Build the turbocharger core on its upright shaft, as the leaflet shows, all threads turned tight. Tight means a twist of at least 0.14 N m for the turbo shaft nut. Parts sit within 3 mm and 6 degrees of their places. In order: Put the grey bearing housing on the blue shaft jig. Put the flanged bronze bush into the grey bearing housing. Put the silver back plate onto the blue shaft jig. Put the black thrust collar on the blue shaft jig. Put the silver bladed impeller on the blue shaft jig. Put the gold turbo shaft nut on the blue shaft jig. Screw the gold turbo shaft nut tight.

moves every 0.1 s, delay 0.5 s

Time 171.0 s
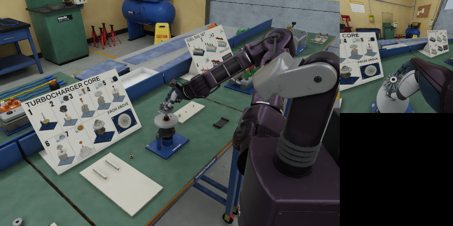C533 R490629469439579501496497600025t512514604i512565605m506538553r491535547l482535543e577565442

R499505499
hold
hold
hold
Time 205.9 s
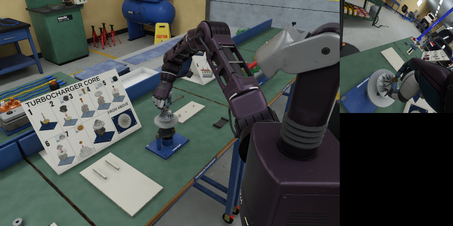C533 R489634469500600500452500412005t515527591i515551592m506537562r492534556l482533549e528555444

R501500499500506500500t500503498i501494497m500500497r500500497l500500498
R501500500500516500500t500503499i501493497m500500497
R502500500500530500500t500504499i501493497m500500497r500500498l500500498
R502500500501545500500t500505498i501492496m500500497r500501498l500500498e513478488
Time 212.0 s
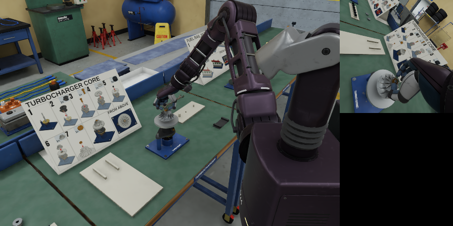C533 R489635469500600500400500492011t515523591i514556591m506536562r492534555l482533550e540543438

hold
hold
Rt500505500i500496501
hold
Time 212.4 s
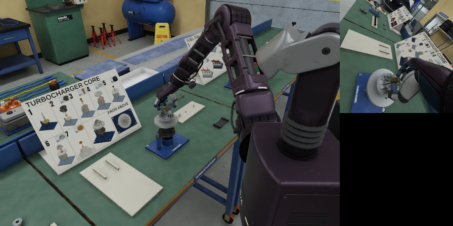C533 R489635469500600500402500479011t515523591i514556591m506536562r492534555l482533550e540544439

Ri501495500
Ri501494500
Ri501494500
Rt500498500i500499500
Rt500502498i500496497m500500499r500500499l500500499
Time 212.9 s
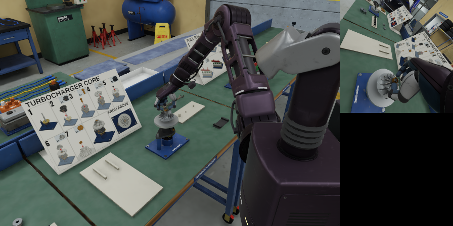C533 R489635469500600500402500479006t515526591i515553592m506536562r492534555l482533550e540544439

Rt501507495i502492494m500500497r500500498l501500498
R500500499500502500500t501510494i502489493r500500497
R500500499500510500500t501509495i502490494m500500497l501500498
R500499499501520501500t501511495i502488494m500500497r500500498l500500498
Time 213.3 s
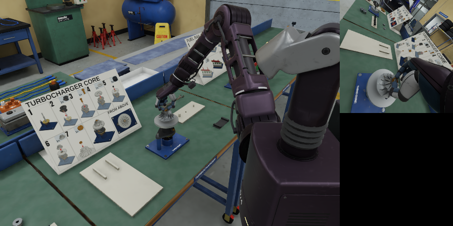C533 R489635469500600500402500480004t515527591i515550593m506536562r492534555l482533550e540544439

R500499500501536501500r500500498l500500498
R501499500500549500500m500500497r500500498l500500498
R502500498499554500500r500500498
R502501497499552499500m500500497r500500498l500501498e535518515
R501501497500552499500e513519515
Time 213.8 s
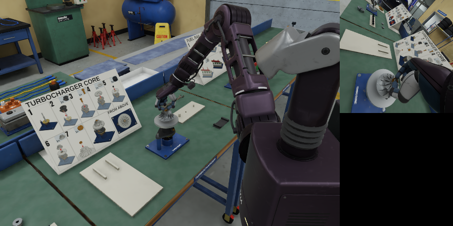C533 R489635469500600500401500490003t515527590i515549591m506536559r492534553l483533548e541543438

R500501496501555500500t502511495r500501498l500501498
R500501496501556500500m500501499e472509508
R499501497500556500500e461505504
R499501497500557500500e454503498
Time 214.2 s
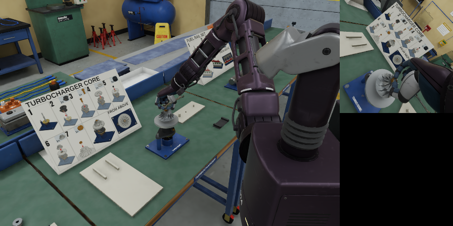C533 R489634469500600500417500556002t514528590i518548592m506536556r492533550l482533546e554544439

R499501497500556501500i499488492m500501499r499501499l500501499e453503493
R499501497500557500500e450501487
R498501498500556500500e449502484
R498501498501556500500e456508487
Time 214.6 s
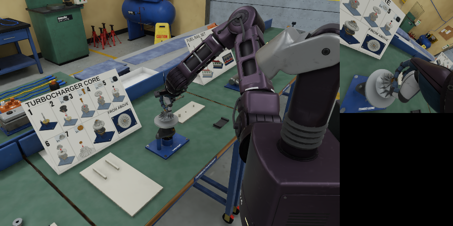C533 R490634469501600500484500599002t515528590i518549592m506537554r492534548l482534543e545548442

R498501498501555500500e463513491
R498500499500542501500e474512494
R498500499500529501500t503510495r500501499e480508493
R498500499501514501500
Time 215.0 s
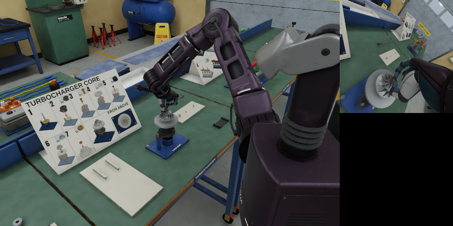C533 R490634468501600500562500578003t515528590i519549592m506538553r491535547l482535543e524548437

hold
hold
R499500500500500500500t503508496
Rt501503499i499495498
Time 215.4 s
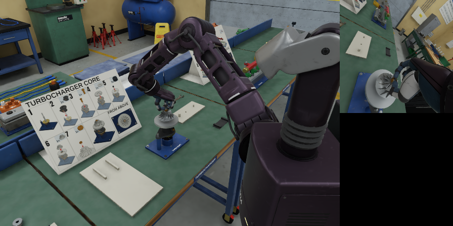C533 R490634468501600500598500520003t515528590i519549592m506538552r491535547l482535543e512552434

Rt500499500i500501500
Rt500497500i501503500
Rt500494501i501505500
Rt499495500i499508499m500499504r500500501l500500502
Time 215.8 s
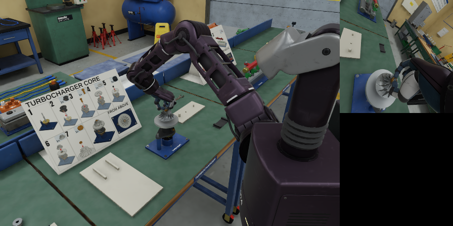C533 R490634468500600500599500511003t515528590i519549592m506538552r491536547l482535542e511553433

R500500499i497506499m500499505r500498505l500499502
Ri497503500r500499504l501498505
R500500499500499500500i497500500m499500505r500499506l500499503
R501500500500493500500i498499500m499500505
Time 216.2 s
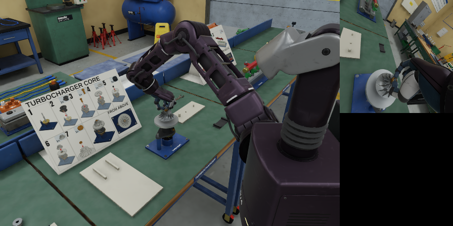C533 R489634468500600500599500511005t515527590i519551592m506538552r491536547l482535542e511553433

R501500500500484500500r500499504l500500501
R501499499500472500500i499499500r500500502l500500501e506487493
R502499499500461500500e515484496
R503499499500453500500l500500501e532488510
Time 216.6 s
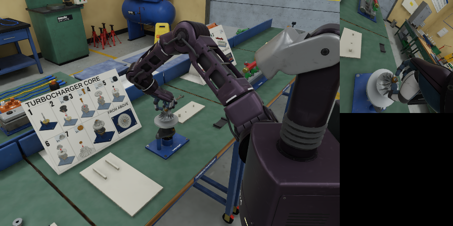C533 R489635468500600500599500512012t514523590i517557592m506537557r492534551l482533546e511553433

R502499500500447501500l500500501e546495521
R501499501500444501500l500500501e552500523
R501499501500444500500l501500501e552503519
R500499500501445500500
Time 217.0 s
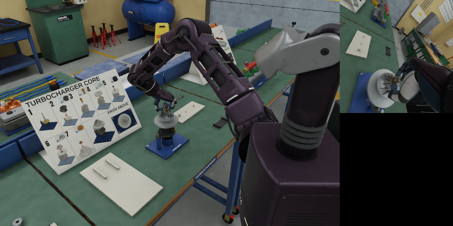C533 R489635468501600500591500542011t514523590i515556592m505537562r492534555l482533547e514548432

R499500499501444501500
R499500499500444501500l500500501
R500500500500444500500e533497498
R500499501500445500500
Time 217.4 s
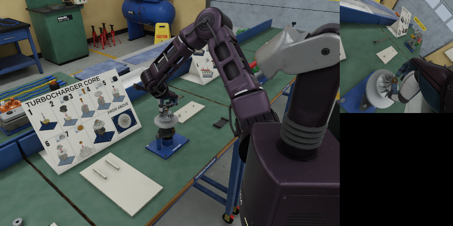C533 R490635469500600499535501594011t514523590i515556592m505537562r492534555l481533549e535547440

R499499501500447500500
R498498502501446501500e468485486
R497498502501445501500
R498499500500445500500
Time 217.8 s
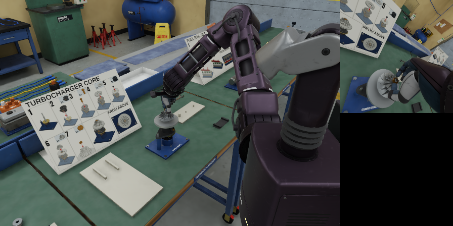C533 R489635469500600499454501589011t514523590i515556592m505537562r492534555l482533549e553546441

R499500500500445499500
R500500501500444499500
R500500501500444499500e467526513
R499500499499448499500e464525509
